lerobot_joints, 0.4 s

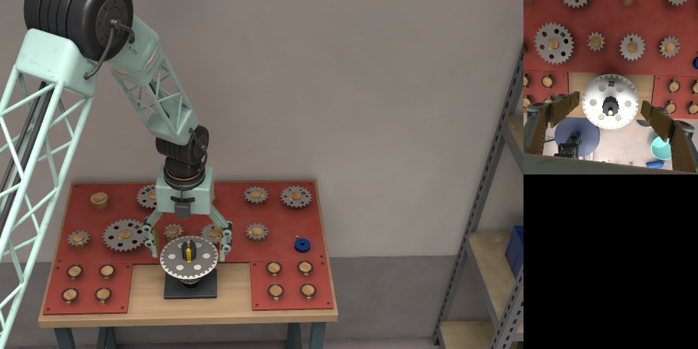R joints 29 39 115 0 26 -24, 629 -338 113, 0 0 -100, -10 -100 0, 147. Torso joints 156. Base. Camera -514 -428 1343, 76 -5 -65, -4 -100 3
{"j1.pos": 29.4, "j2.pos": 38.8, "j3.pos": 115.3, "j4.pos": 0.0, "j5.pos": 26.0, "j6.pos": -23.9, "grip.pos": 84, "t1.pos": 156.0, "forward.pos": 0.0, "left.pos": 0.0, "turn_left.pos": 0.0}

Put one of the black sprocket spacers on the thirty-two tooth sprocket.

{"j1.pos": 29.4, "j2.pos": 37.2, "j3.pos": 115.0, "j4.pos": 0.0, "j5.pos": 27.9, "j6.pos": -23.9, "grip.pos": 61, "t1.pos": 156.0, "forward.pos": 0.0, "left.pos": 0.0, "turn_left.pos": 0.0}
